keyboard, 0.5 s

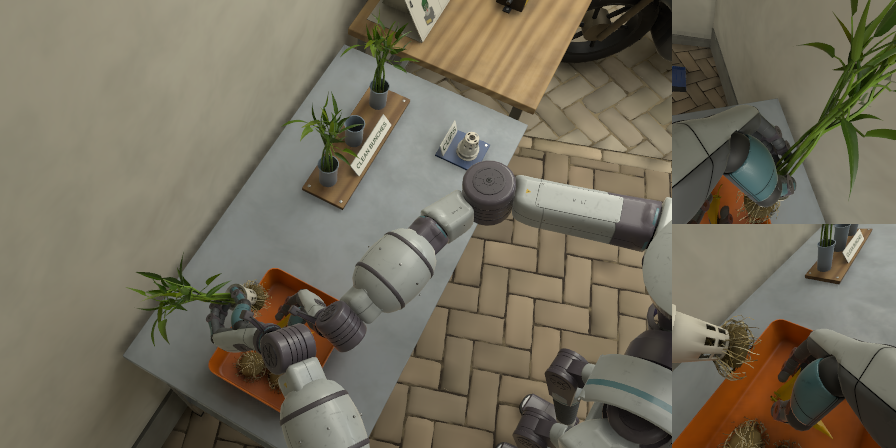R -107 1531 477, -62 75 -23, 13 39 91, 31, tips 22 33 153, 30 86 155, 6 84 155. L -216 1370 485, -22 41 88, 69 -57 44, 20, tips 21 -36 153, 34 -74 154, 9 -77 154. Base. Camera 1598, 1 90 44, 100 -2 0

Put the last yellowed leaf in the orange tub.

R> z30 thumb 0 -11 0 index 0 11 0 middle 0 11 0 L> x15
